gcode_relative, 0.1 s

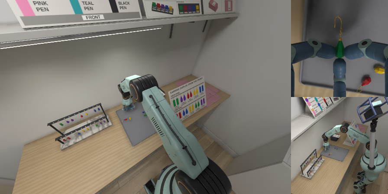R 612 -6 32, -1 -3 -100, -97 25 0, 12, tips 0 -15 132, 13 8 132, -11 6 131. Base. Camera 42 166 739, 61 -38 -70, -53 -85 0

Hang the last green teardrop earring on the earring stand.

G91 G1 X-14.8 Y14.1 Z11.8 A-4.0 B1.0 C4.0 S9.5
